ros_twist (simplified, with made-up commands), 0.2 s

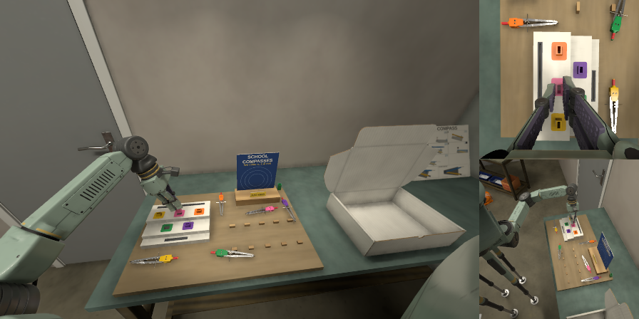R 718 -67 123, -13 -29 -95, -91 42 0, 12. Base. Camera 233 -47 563, 74 -45 -51, -52 -85 0

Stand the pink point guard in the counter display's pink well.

twist: {linear: {x: 0.002, y: 0.004, z: -0.011}, angular: {x: 0.00, y: 0.00, z: 0.00}}
gripper: {position: 0.008}
cmd_vel: {linear: {x: 0.000, y: 0.000}, angular: {z: 0.00}}
